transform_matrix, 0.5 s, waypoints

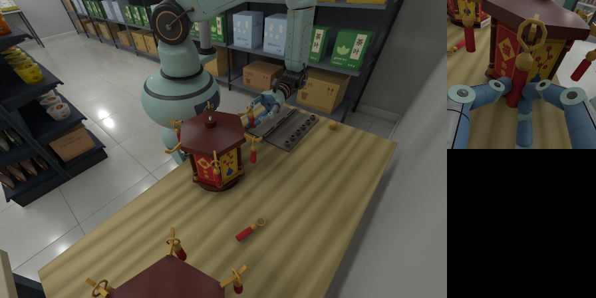R 301 -3 130, -17 -95 -27, -92 25 -29, 11, tips 0 -21 147, 8 5 142, -6 9 147. Base. Camera 592 -515 562, -47 55 -69, 80 59 -8
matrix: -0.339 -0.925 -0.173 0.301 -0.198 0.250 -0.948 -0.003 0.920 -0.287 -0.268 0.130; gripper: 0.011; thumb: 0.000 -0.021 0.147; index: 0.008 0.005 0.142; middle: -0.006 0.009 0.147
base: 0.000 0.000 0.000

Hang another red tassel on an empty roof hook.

matrix: -0.339 -0.925 -0.172 0.297 -0.201 0.250 -0.947 -0.015 0.919 -0.287 -0.271 0.119; gripper: 0.000; thumb: 0.000 -0.008 0.142; index: 0.005 0.003 0.141; middle: 0.004 -0.008 0.138
